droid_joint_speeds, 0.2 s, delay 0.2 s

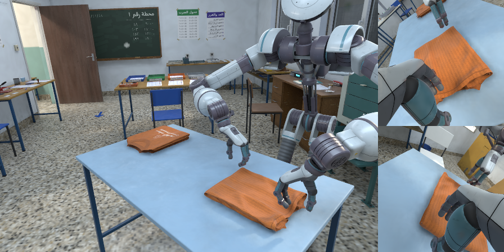R joints 71 43 -70 107 78 -61 -31, 587 -42 89, -1 -6 -100, 7 100 -6, 54, tips 22 21 153, 30 95 155, 6 95 154. L joints 79 53 -72 84 97 -67 -61, 701 314 81, -4 17 -99, -11 98 17, 54, tips 21 -21 153, 30 -95 154, 6 -95 154. Torso joints 504. Base. Camera 1487 626 666, -63 -70 -34, -73 68 -4

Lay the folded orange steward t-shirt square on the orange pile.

[-0.05, 0.00, 0.03, -0.02, 0.05, 0.08, -0.07, 0.60, 0.000, -0.006, 0.002, 0.000, 0.000, 0.000, 0.000, -0.005, -0.001, 0.14, -0.27, -0.12, -0.03, -0.10, 0.03, 0.27, 0.58, 0.003, -0.016, -0.004, 0.000, 0.012, 0.000, 0.000, 0.008, 0.000, 0.000, 0.000, 0.000, 0.00]
